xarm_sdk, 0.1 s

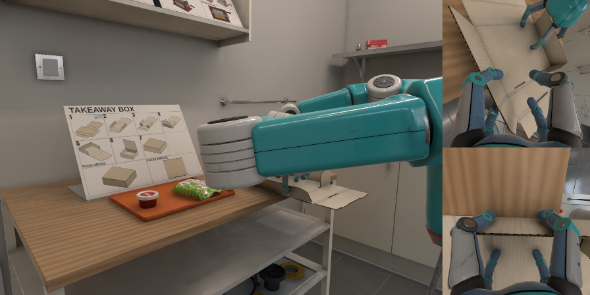R 592 -76 21, 1 -15 -99, -75 66 -10, 90, tips 0 -52 123, 51 0 123, 0 52 123, -51 0 123. L 476 98 66, 35 -62 -70, 33 -62 71, 70, tips 0 37 123, 37 0 123, 0 -47 124, -37 0 123. Base. Camera -19 758 275, 76 -63 -16, -64 -77 0
right.set_servo_cartesian([592.2, -76.0, 20.7, -174.1, -6.1, -132.0])
right.set_gripper_position(609)
right.move_thumb(0.0, -51.8, 123.2)
right.move_index(51.4, 0.0, 123.3)
right.move_middle(0.0, 52.0, 123.1)
right.move_ring(-50.6, 0.0, 123.0)
left.set_servo_cartesian([476.4, 97.9, 66.1, 134.7, -0.6, 28.6])
left.set_gripper_position(474)
left.move_thumb(0.0, 36.8, 123.1)
left.move_index(36.6, 0.0, 122.9)
left.move_middle(0.0, -47.0, 124.1)
left.move_ring(-36.7, 0.0, 122.9)
base.move(0.0, 0.0, 0.0)

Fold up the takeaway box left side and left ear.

right.set_servo_cartesian([591.7, -76.4, 7.9, -173.0, -7.4, -132.3])
right.set_gripper_position(587)
right.move_thumb(0.0, -50.3, 123.4)
right.move_index(52.0, 0.0, 122.7)
right.move_middle(0.0, 50.3, 124.5)
right.move_ring(-58.5, 0.0, 123.0)
left.set_servo_cartesian([478.7, 74.7, 75.4, 134.1, -0.2, 30.1])
left.set_gripper_position(368)
left.move_thumb(0.0, 35.9, 122.6)
left.move_index(37.2, 0.0, 123.3)
left.move_middle(0.0, -31.0, 122.1)
left.move_ring(-37.5, 0.0, 122.7)
base.move(-0.1, 0.0, 0.0)
